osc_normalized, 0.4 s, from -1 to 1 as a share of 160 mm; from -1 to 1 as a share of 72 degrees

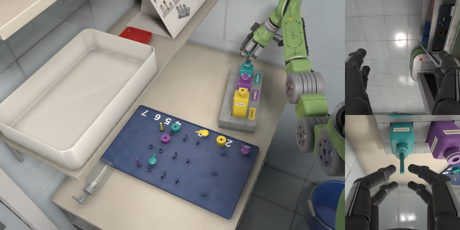R 499 -673 1023, 47 13 -87, -26 97 0, 21, tips 18 -19 147, 18 18 147, -18 18 147, -18 -18 147. L 468 359 884, 0 0 -100, 0 -100 0, 126, tips 18 74 147, 18 -74 147, -18 -74 147, -18 74 147. Base. Camera 189 321 1873, 37 -52 -77, -86 -51 -7

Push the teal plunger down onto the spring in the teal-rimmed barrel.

[-0.018, -0.004, -0.097, -0.022, 0.070, 0.000, -0.05, 0.000, -0.110, 0.001, 0.000, 0.114, 0.001, 0.000, 0.109, 0.000, 0.000, -0.117, 0.001, 0.000, 0.000, 0.000, 0.000, 0.000, 0.000, -1.00, 0.000, 0.000, 0.000, 0.000, 0.000, 0.000, 0.000, 0.000, 0.000, 0.000, 0.000, 0.000, 0.000, 0.000, 0.000]
